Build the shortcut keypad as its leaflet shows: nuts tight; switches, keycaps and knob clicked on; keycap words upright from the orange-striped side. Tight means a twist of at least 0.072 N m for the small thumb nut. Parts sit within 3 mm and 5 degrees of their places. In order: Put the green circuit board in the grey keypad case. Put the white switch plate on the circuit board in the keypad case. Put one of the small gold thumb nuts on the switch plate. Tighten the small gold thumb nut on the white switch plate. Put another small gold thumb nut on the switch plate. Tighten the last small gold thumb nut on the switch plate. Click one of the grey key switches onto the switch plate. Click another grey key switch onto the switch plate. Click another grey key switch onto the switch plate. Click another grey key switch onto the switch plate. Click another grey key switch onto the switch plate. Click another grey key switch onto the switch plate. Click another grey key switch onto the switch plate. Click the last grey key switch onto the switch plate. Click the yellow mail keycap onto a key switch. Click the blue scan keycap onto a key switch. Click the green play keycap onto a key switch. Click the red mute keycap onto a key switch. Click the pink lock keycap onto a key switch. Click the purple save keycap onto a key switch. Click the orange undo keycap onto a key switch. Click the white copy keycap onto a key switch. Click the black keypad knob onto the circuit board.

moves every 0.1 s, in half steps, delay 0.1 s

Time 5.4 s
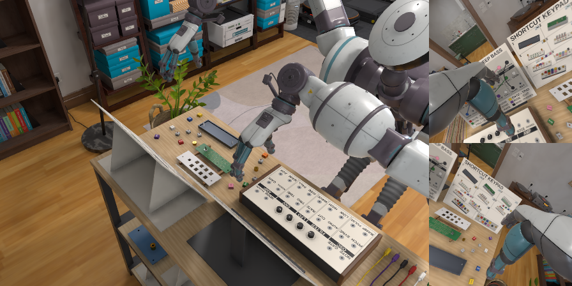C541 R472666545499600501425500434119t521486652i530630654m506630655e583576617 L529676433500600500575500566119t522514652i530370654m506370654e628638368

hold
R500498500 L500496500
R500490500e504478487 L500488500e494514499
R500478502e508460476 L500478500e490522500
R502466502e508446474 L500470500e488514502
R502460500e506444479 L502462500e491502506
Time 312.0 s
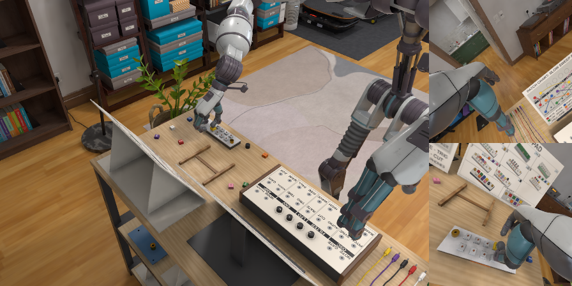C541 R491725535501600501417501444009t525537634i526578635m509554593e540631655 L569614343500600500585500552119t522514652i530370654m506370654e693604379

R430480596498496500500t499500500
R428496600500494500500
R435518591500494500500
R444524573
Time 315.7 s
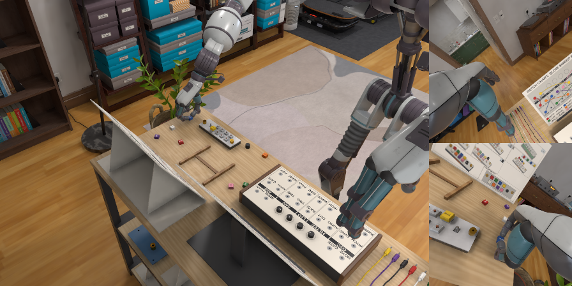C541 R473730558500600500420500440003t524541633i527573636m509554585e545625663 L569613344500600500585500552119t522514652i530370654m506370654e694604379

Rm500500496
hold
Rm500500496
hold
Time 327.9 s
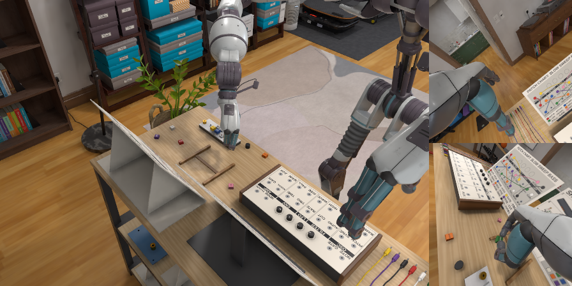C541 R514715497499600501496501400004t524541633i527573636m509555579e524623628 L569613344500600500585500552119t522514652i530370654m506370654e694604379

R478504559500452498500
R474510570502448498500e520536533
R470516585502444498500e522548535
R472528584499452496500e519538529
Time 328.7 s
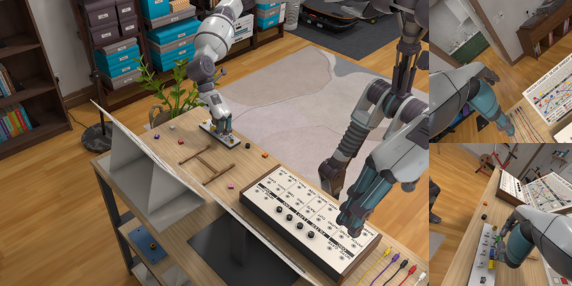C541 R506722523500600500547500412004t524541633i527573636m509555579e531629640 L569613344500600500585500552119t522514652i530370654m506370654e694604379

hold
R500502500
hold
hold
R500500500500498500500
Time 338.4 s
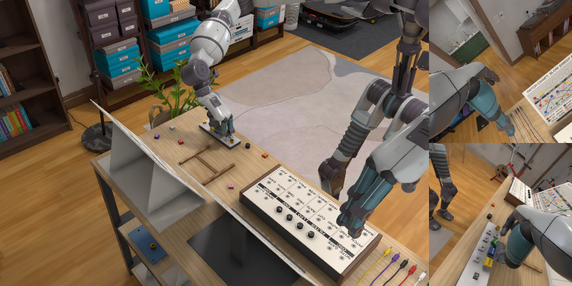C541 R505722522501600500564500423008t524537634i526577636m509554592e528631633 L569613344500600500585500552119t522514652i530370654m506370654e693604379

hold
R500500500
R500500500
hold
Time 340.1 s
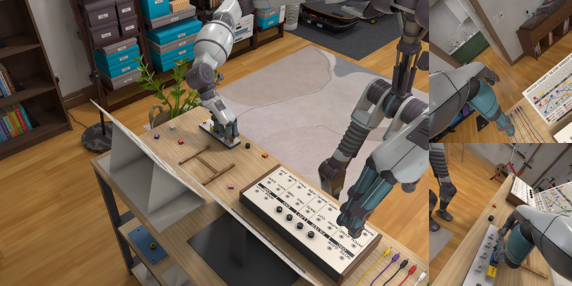C541 R509725520500600501563500423006t524539633i526577636m509554592e528632633 L569613344500600500585500552119t522514652i530370654m506370654e693604379

R503506504500474500500
R505506503500472498500
R505506503500470498500t500498502
R503506504502470500500
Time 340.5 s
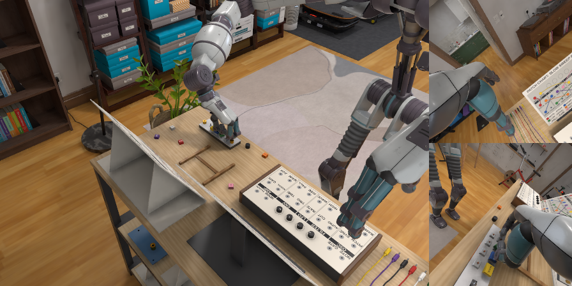C541 R510725521500600500577500436006t524540632i526577636m509554592e527634629 L569613344500600500585500552119t522514652i530370654m506370654e693604379

R503506504502472500500
R503506504500472500500e491498475
R503506504500472498500
R501504506502472500500
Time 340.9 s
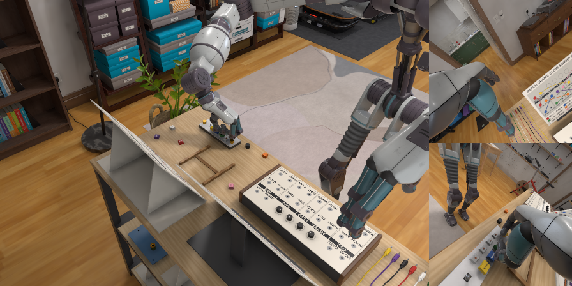C541 R511725521500600500588500452006t524539633i526577636m509554592e526634624 L569613344500600500585500552119t522514652i530370654m506370654e693604379

R503506506502472500500
R501506504500472500500t501497503
R501506506500472498500
R501506506502470498500
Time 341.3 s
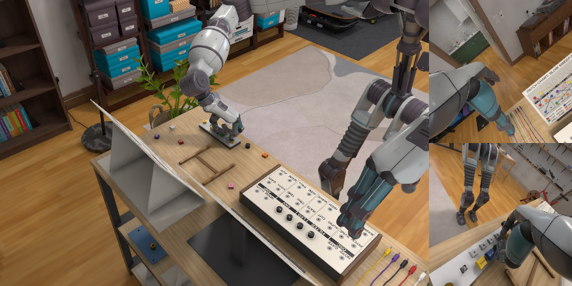C541 R511725522500600500595500468006t524539633i526577636m509554592e525634621 L569613344500600500585500552119t522514652i530370654m506370654e693604379

R501506506502470500500
R501506506502472500500t500497502e493496475
R499506506502472500500
R499506506502472500500
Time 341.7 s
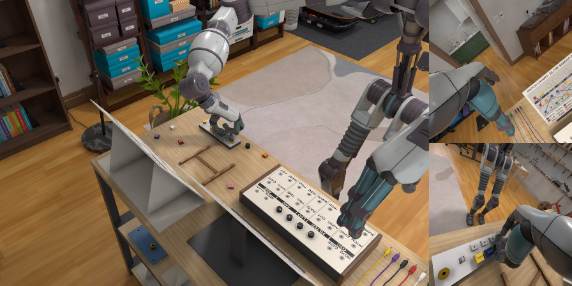C541 R512725523500600500599500490006t524539633i526577636m509554592e523634615 L569613344500600500585500552119t522514652i530370654m506370654e694604379

R499508506500472498500
R499506506500472498500t500496502
R499506506502472500500
R499506504502474500500
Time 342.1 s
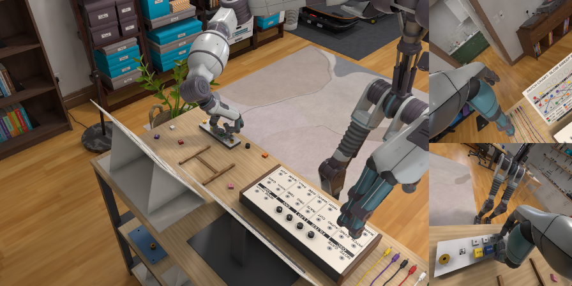C541 R512725524500600499600500509007t524539633i526577636m509554592e523634612 L569613344500600500585500552119t522514652i530370654m506370654e694604379

R498506502502482500500
R498506502
hold
hold
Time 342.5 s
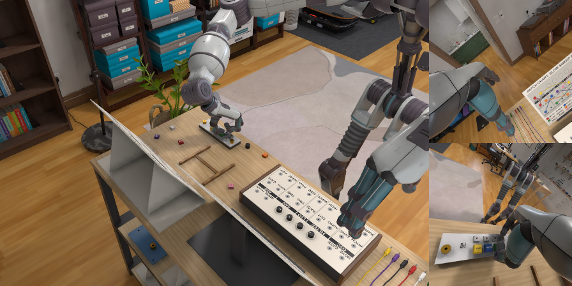C541 R512725524500600500598500520007t525539633i526577636m509554592e522634610 L569613344500600500585500552119t522514652i530370654m506370654e694604379

R496496499
R493488495e495488495
R484484489
R478486482500502500500t500501499
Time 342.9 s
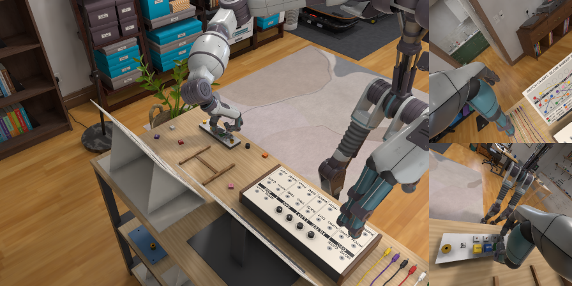C541 R511724524500600500598500520009t524536635i526577636m509554592e522633609 L569613344500600500585500552119t522514652i530370654m506370654e694604379

R478490480t500503498
R483494483
hold
hold
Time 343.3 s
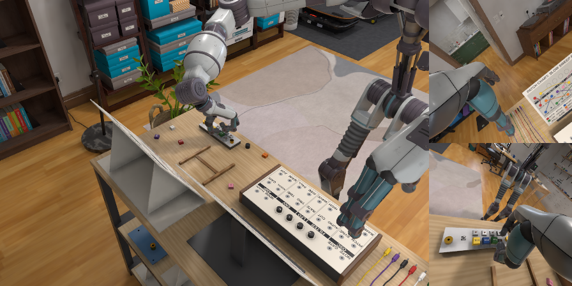C541 R507722520500600500598500519007t524538633i526577636m509554592e521632605 L569613344500600500585500552119t522514652i530370654m506370654e694604379

hold
R500500500
hold
R500500500500494500500t500499500i500501500
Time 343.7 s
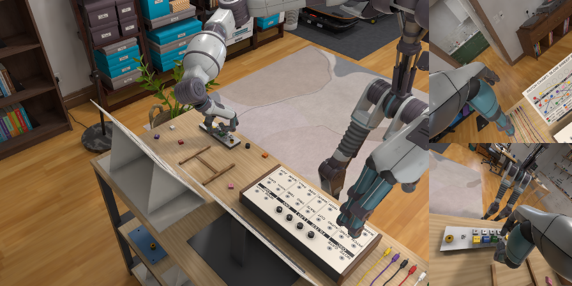C541 R507722520500600500598500519007t524538633i526577636m509554592e521632605 L569613344500600500585500552119t522514652i530370654m506370654e693604379

R502500502500484500500
R504500501500472500500
R506500499500462500500e495492472
R506500501500460500500
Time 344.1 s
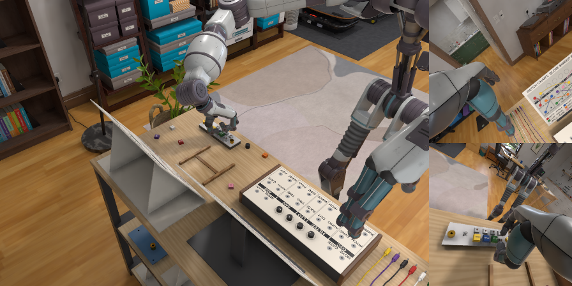C541 R508722520500600500593500536008t524538633i526578636m509554592e520632602 L569613344500600500585500552119t522514652i530370654m506370654e693604379

R504500501502470500500
R504502501502482500500
hold
hold
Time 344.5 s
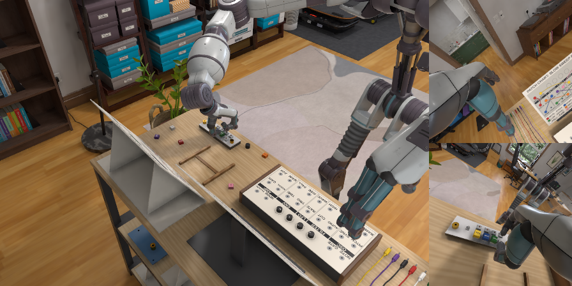C541 R508721520501600500587499550008t524538633i526578636m509554592e520631599 L569613344500600500585500552119t522514652i530370654m506370654e693604379

hold
hold
R499508508
R499514516
R497518519
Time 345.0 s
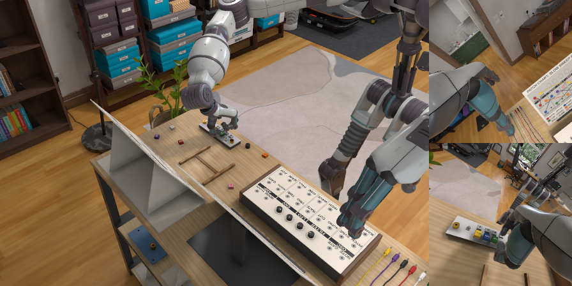C541 R508723522501600500587499549008t524538633i526578636m509554592e520631600 L569613344500600500585500552119t522514652i530370654m506370654e694604379

R498518513
R499516506
R500514502
R500508500
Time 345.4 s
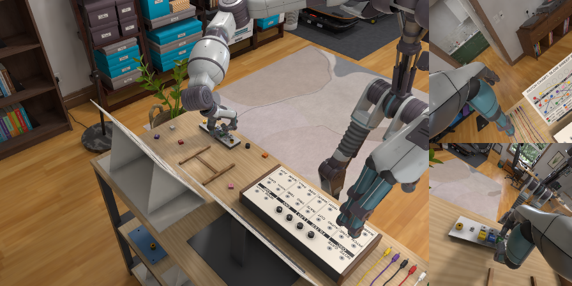C541 R508726524501600500587499549008t524538633i526578636m509554592e521633601 L569613344500600500585500552119t522514652i530370654m506370654e694604379

hold
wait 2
Rt500504500i500496500
Rt500505500i500494500
Rt500505500
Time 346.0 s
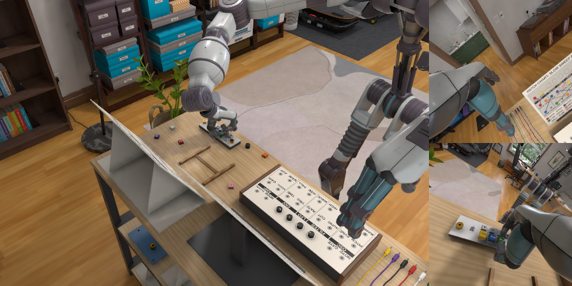C541 R508727524500600500587499549008t524538633i526578636m509554592e521633601 L569613344500600500585500552119t522514652i530370654m506370654e694604379

Rt500499500i501494500
Rt500499499i500499499
Rt500502498i501497498m500500499
Rt501506497i501496497m500500496
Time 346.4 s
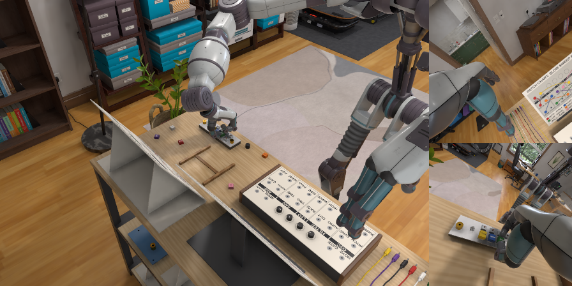C541 R508727524500600500587499549004t524539633i527572636m509554592e521633601 L569613344500600500585500552119t522514652i530370654m506370654e694604379

Rt501507497i501494497
R500498500m500500496
R500494500t501508498i501493497m500500496
R500490500m500500496
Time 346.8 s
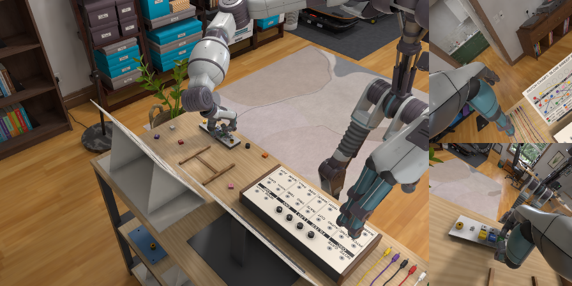C541 R508727524501600500587499549003t524540633i527573636m509554588e521633601 L569613344500600500585500552119t522514652i530370654m506370654e694604379

R500488500m500500496
R500488500
R500488500m500500496
R500492500
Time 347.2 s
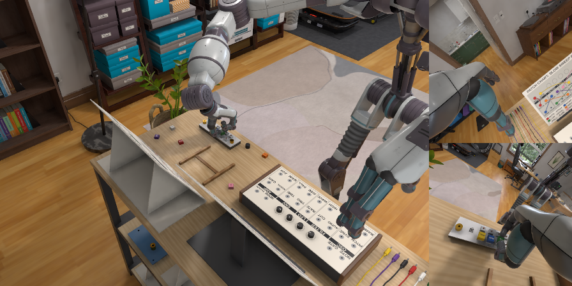C541 R508724524500600500587499549003t525540634i527573636m509554584e521632602 L569613344500600500585500552119t522514652i530370654m506370654e694604379

hold
Rm500501498
hold
hold
R500500500500492500500e497490494
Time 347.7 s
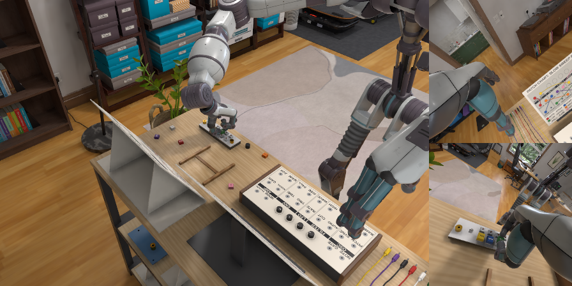C541 R508723524501600500587499549003t525540634i527573636m509555579e521632602 L569613344500600500585500552119t522514652i530370654m506370654e694604379

R500498500500484500500
R500498500500482500500
R500500500500486500500
R500502500500492500500
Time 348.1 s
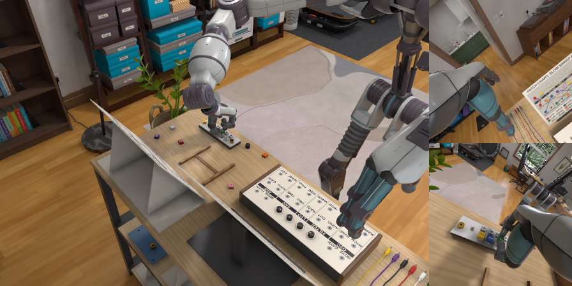C541 R508723524501600500581499558003t525540634i527573636m509555579e520630600 L569613344500600500585500552119t522514652i530370654m506370654e693604379

R500500500
hold
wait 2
R500508500
R500518500500502500500
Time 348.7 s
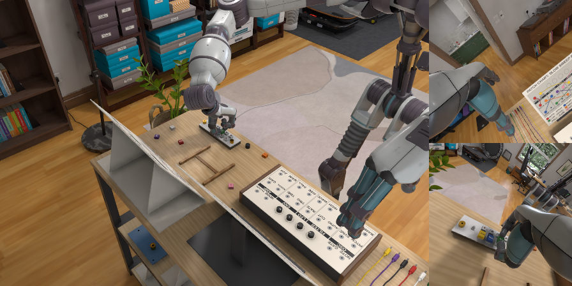C541 R508723524501600500581499559003t525540634i527573636m509555579e520631600 L569613344500600500585500552119t522514652i530370654m506370654e693604379

R500520500
R500514500
R500506500
hold
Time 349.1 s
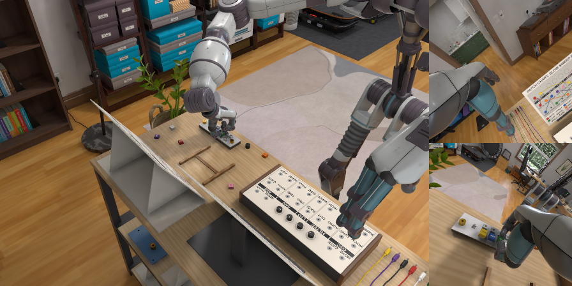C541 R508726524501600500581499559003t525540634i527573636m509555579e520632600 L569613344500600500585500552119t522514652i530370654m506370654e693604379

hold
R500502500t500504498i501496498
Rt500501500i500500501
Rt500499500i500501500
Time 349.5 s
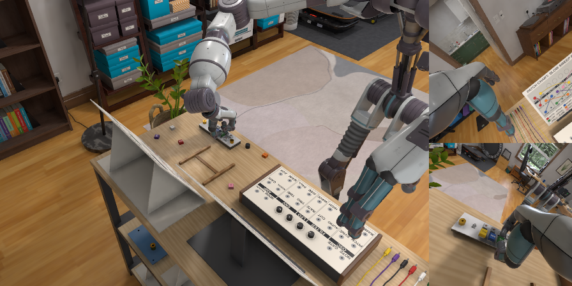C541 R508727524501600500581499559004t524540634i527573636m509555579e520632600 L569613344500600500585500552119t522514652i530370654m506370654e694604379

hold
Rt500498500i500502500
Rt500498500
Rt500496500i499503500
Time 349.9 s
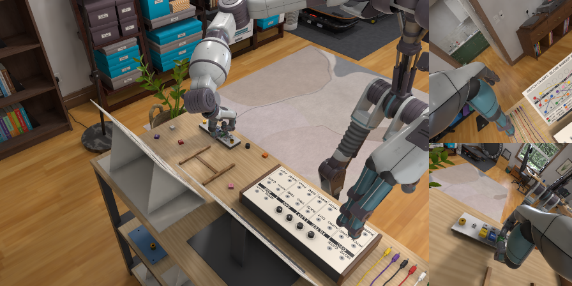C541 R508727524501600500581499559006t524539634i527574636m509555579e520632600 L569613344500600500585500552119t522514652i530370654m506370654e693604379

hold
Rt500499500i499503500
Rt500501500
R500494498t500502500
R501484496i499502500
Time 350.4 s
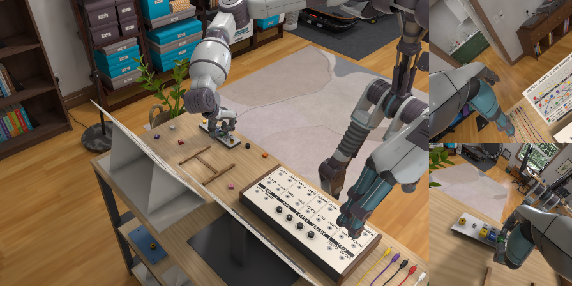C541 R508727524501600500581499559009t524537634i526576636m509555579e520632600 L569613344500600500585500552119t522514652i530370654m506370654e693604379

R503478491i500502500m500500501
R504482487500502500500t500501500m500499507
R504490487i500500499m500498509
R501496494m500499509
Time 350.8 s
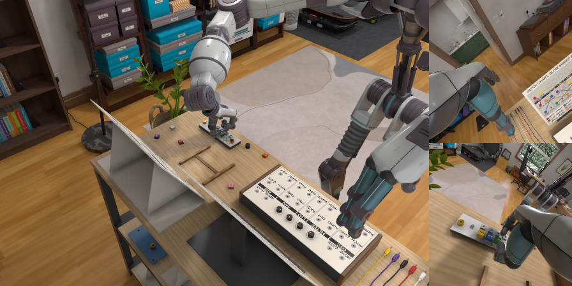C541 R509723522501600500581500558008t524538633i526579636m509554583e520631599 L569613344500600500585500552119t522514652i530370654m506370654e694604379

Rm499500507
hold
R500500500
Rm500501501
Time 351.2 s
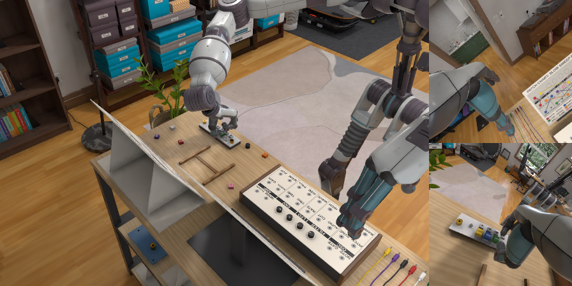C541 R508723521501600500582499558008t524538634i526578635m508554592e520631599 L569613344500600500585500552119t522514652i530370654m506370654e693604379

Rm500501501
R494500499
R486502499
R479504496
R477510496500502500500
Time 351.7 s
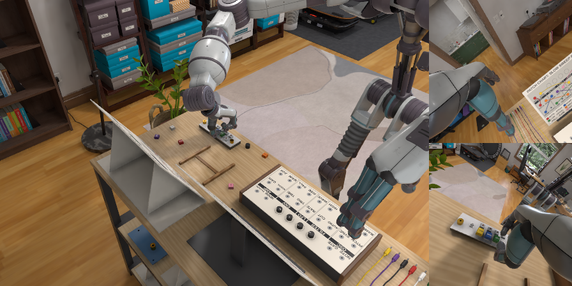C541 R507723521501600500581499558008t524538634i526578635m508555593e520631597 L569613344500600500585500552119t522514652i530370654m506370654e693604379

R483516497e500500488
R491520497
R498518498
R500524500i500499501
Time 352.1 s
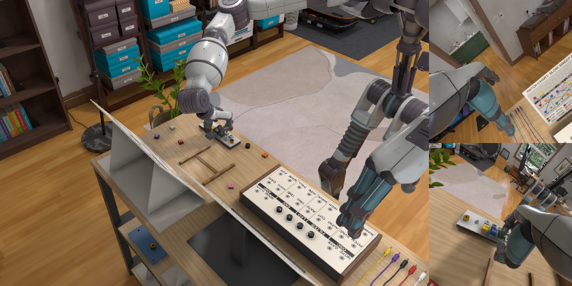C541 R504725520501600500582499557008t524538634i526578634m508555593e520632595 L569613344500600500585500552119t522514652i530370654m506370654e694604379

R500524500
Ri500500504
R496522501498502502500
Ri499502505
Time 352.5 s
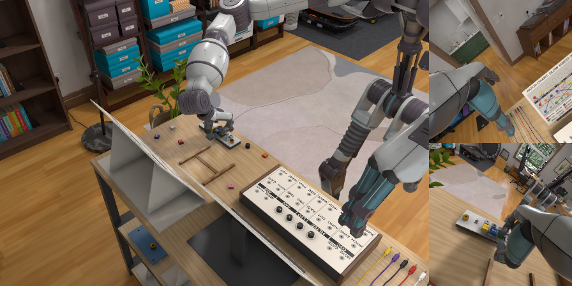C541 R505726521501600501582498557007t524538634i527576632m508555593e520632595 L569613344500600500585500552119t522514652i530370654m506370654e694604379

Ri499502506
R492512499t500499500i498503506
R486496499i498504507
R469484499498512502500i498505506
